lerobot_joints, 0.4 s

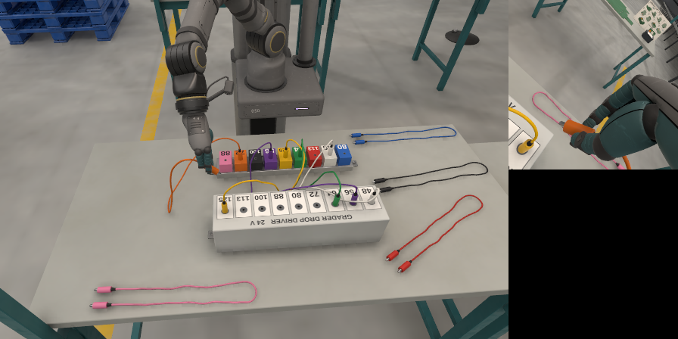R joints 53 35 40 78 -5 39 -22, 591 -170 250, 3 6 -100, 100 2 3, 2, tips 16 29 105, 13 50 105, 6 38 53. Torso joints 582. Base. Camera 1088 -101 748, -69 4 -72, 7 100 -1
{"j1.pos": 52.6, "j2.pos": 34.8, "j3.pos": 40.2, "j4.pos": 78.2, "j5.pos": -4.8, "j6.pos": 38.9, "j7.pos": -22.1, "grip.pos": 3, "thumb_x.pos": 15.9, "thumb_y.pos": 29.1, "thumb_z.pos": 104.8, "index_x.pos": 13.1, "index_y.pos": 50.0, "index_z.pos": 105.5, "middle_x.pos": 5.5, "middle_y.pos": 37.6, "middle_z.pos": 53.1, "t1.pos": 582.4, "forward.pos": 0.0, "left.pos": 0.0, "turn_left.pos": 0.0}

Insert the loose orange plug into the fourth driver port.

{"j1.pos": 51.6, "j2.pos": 32.6, "j3.pos": 46.5, "j4.pos": 83.1, "j5.pos": -7.3, "j6.pos": 37.9, "j7.pos": -35.6, "grip.pos": 0, "thumb_x.pos": 16.0, "thumb_y.pos": 42.1, "thumb_z.pos": 100.5, "index_x.pos": 15.1, "index_y.pos": 37.7, "index_z.pos": 101.2, "middle_x.pos": 5.5, "middle_y.pos": 37.7, "middle_z.pos": 53.2, "t1.pos": 582.4, "forward.pos": 0.0, "left.pos": 0.0, "turn_left.pos": 0.0}
